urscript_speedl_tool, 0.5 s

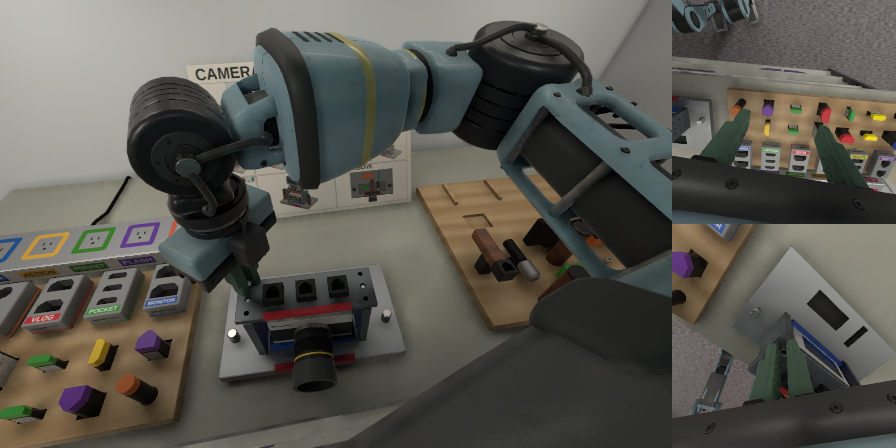R -117 322 201, 1 100 0, 47 0 88, 8. L -350 197 12, 0 100 0, -100 0 -3, 70. Base. Head -27 47. Camera 467, 0 73 69, 100 0 0

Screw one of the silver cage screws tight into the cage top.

speedl(in_tool([-0.001, 0.000, -0.001, 0.01, -0.01, 2.21]), a=5) # right
rq_move(255) # right
speedl(in_tool([0.000, 0.000, 0.000, 0.00, 0.00, 0.00]), a=5) # left
rq_move(93) # left
set_base([0.000, 0.000, 0.000])
set_head([0.00, 0.00])
